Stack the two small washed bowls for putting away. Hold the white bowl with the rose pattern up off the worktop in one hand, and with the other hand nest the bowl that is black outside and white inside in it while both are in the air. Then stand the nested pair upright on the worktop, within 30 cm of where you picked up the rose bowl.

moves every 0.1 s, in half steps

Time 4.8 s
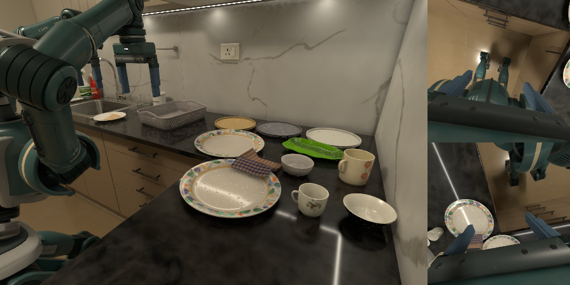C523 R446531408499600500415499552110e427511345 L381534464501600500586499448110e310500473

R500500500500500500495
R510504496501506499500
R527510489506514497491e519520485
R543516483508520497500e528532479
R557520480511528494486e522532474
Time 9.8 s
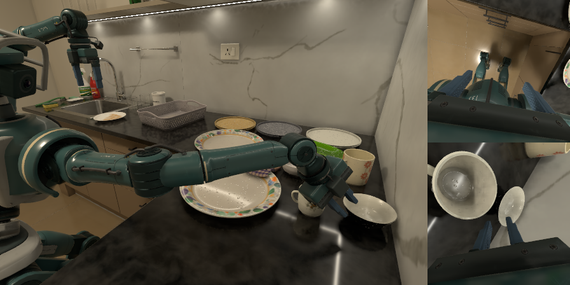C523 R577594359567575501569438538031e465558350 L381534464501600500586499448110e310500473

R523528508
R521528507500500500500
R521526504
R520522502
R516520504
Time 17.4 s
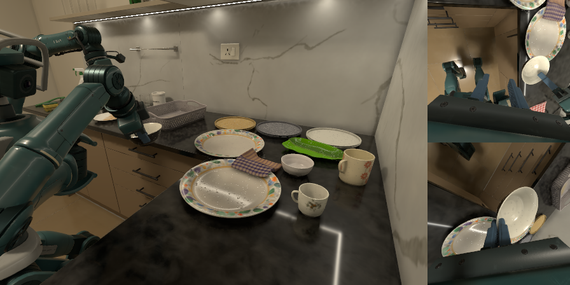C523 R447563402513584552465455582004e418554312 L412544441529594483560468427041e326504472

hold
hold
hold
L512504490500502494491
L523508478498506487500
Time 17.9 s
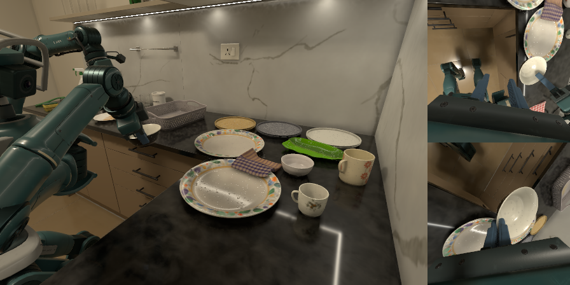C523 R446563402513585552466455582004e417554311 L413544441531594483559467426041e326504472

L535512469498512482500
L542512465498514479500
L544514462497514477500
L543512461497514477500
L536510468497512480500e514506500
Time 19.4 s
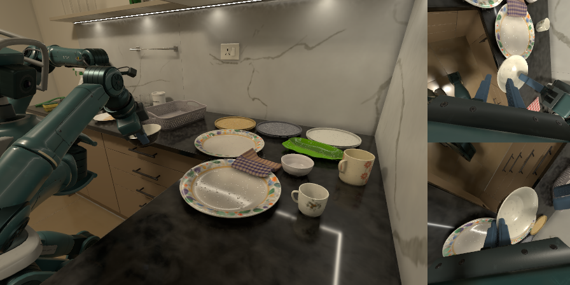C523 R446563402513585552466455582004e417554311 L432554426551582473535451420032e335509473

L525536488
L521532490
L517524494
L511518494
L506510497
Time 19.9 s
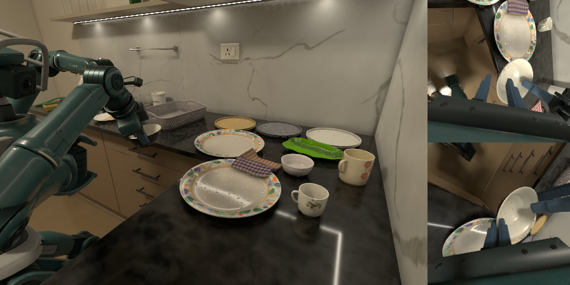C523 R446563402513585552466455582004e417554311 L436561424552581473535451420032e340511471

hold
L500500500
L500498500500500500468
hold
hold
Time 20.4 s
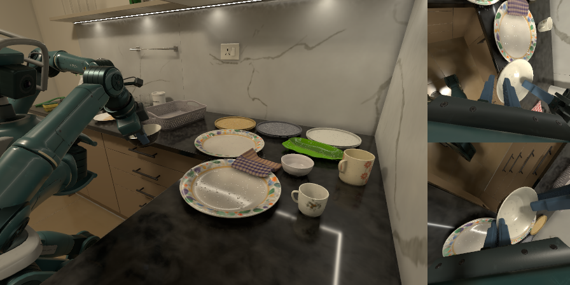C523 R446563402513585552466455582004e417554311 L437561424552581473535451420015e341511471

hold
hold
hold
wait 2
R500500500500500500520
hold
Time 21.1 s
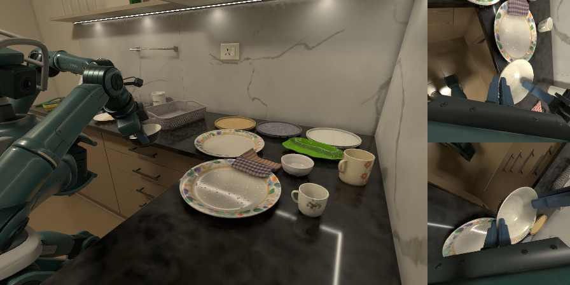C523 R446563402513585552466455582004e417554311 L437561424552581473535451420004e341511471

hold
hold
L500500500
hold
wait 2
R497484492e511506503
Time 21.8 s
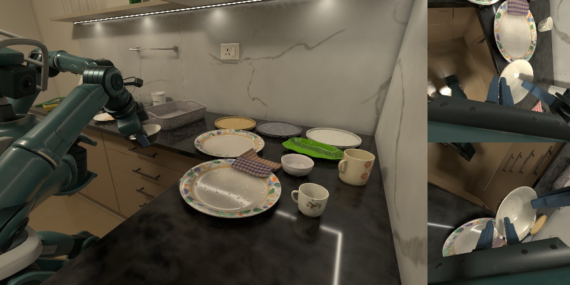C523 R446563402513585552466455582024e417554311 L437561424552581473535451420004e341511471

R495468482500500500503e523516502
R501462476503504503500e516510504
R509466479504510507505e511506503
R524478489507516510500e509502503
R537494502513522512504
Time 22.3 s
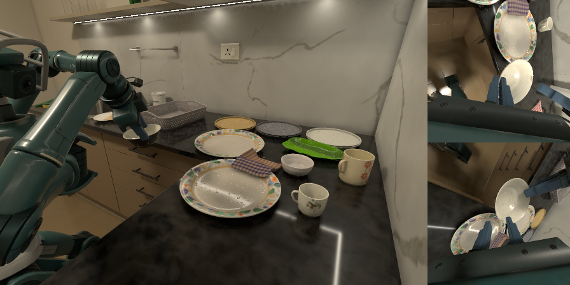C523 R448555397513583554473451583032e421556312 L436561424552581473535451420004e341511471

R547506509516528515500e500506500
R550508511516530515505e517518502
R551510513515532517500e518514504
R550510511515530517504
R551510510516530515500
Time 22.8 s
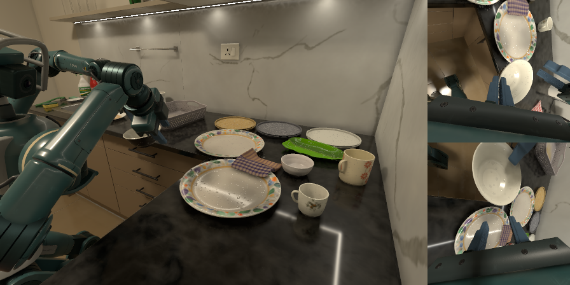C523 R463558400517577562508436577045e423559312 L437561424552581473535451420004e341511471

R553510511516530515504
R553510511516532515500
R550508511516532515505
R551508510516530515500
R551510510515530517504
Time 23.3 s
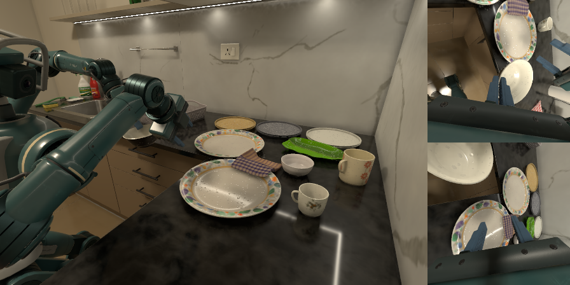C523 R476560403524571566535430562054e423557313 L436561424552581473535451420004e341511471

R551510510515530517500
R551510510516530515505
R551510510516530515500
R553510511516530515504
R551510510516530515500
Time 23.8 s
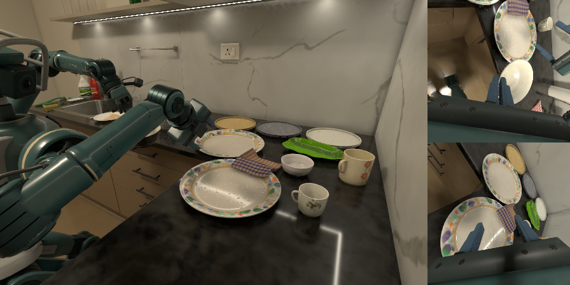C523 R491564406533565568563431535067e426554315 L437561424552581473535451420004e341511471

R551510510516530515505
R551510510515530517500
R551510510515530517504
R551510510516530515500
R551510507515530514505
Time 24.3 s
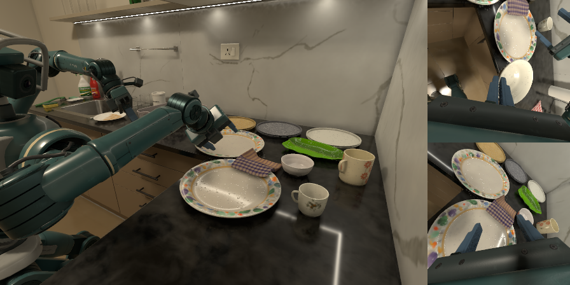C523 R505567409543562566579439505080e431549318 L437561424552581473535451420004e341511471

R553510509516530515500
R551508510516530515504
R550510509516530515500
R550510509516530515505
R553512509515530517500
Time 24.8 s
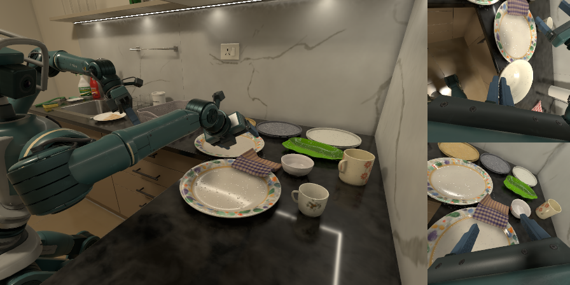C523 R519570411552560561584453474090e437545323 L437561424552581473535451420004e341511471

R553510509515530517504
R550512509516530515500
R550510509516530515505
R550510509516530515500
R551512507516530515504
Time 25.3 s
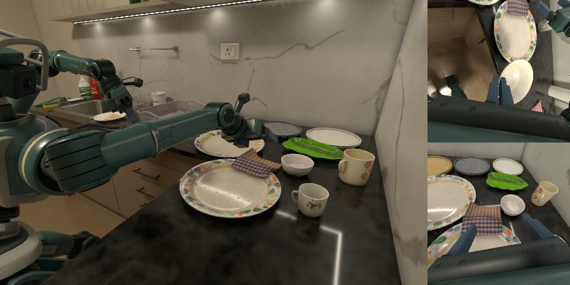C523 R532573413559560554579470447099e445541331 L437561424552581473535451420004e341511471

R550512509516530515500
R550512509515530517504
R550512509515530517500
R551512507516530515503
R548516510515528514500
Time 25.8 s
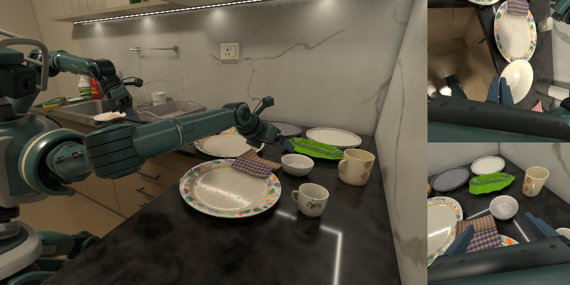C523 R546576415564562545564490424110e454541340 L437561424552581473535451420004e341511471

R548524513513524512500
R547540517509516508500
R542552520506510506500 L500500500
R534552519
R524542515
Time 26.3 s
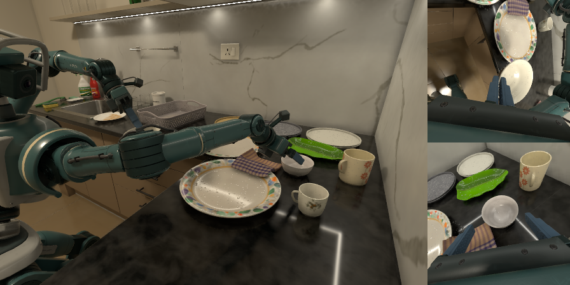C523 R557587419565564541553500415110e463548350 L437561424552581473535451420004e341511471

R512524508e510518510
R504508504
hold
hold
R507512504
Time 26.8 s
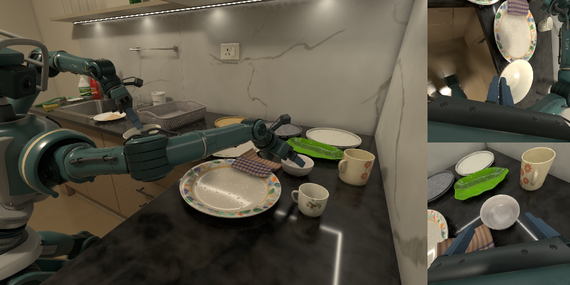C523 R559591420565564541553500415110e464550352 L436561424552581473535451420004e341511471

R514524508
R522534512
R524534515
R523530516
R522526515
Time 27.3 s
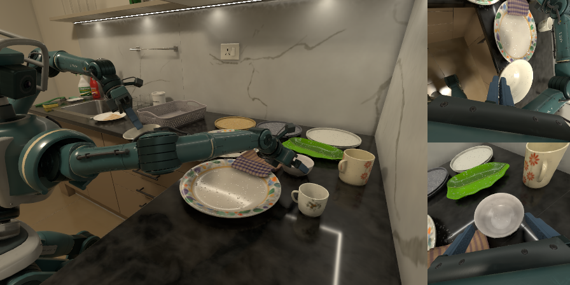C523 R565599423565564540553500415110e467552359 L437561424552581473535451420004e341511471

R520522514
R519522515
R516518512
R512514508
R507506504
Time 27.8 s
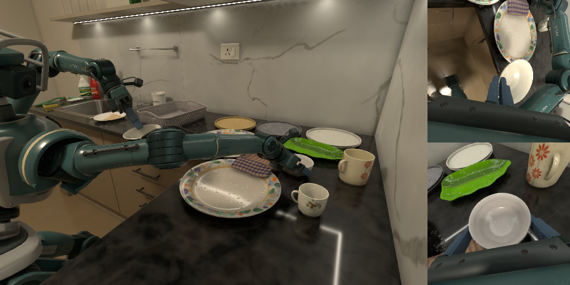C523 R570604426566564540553500415110e470553366 L436561424552581473535451420004e341511471

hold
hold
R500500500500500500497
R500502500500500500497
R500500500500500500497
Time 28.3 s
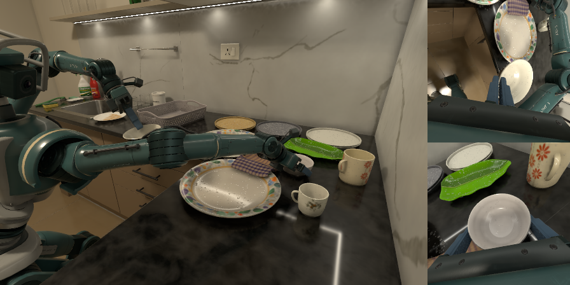C523 R570604426566564540553500415107e470553367 L437561424552581473535451420004e341511471

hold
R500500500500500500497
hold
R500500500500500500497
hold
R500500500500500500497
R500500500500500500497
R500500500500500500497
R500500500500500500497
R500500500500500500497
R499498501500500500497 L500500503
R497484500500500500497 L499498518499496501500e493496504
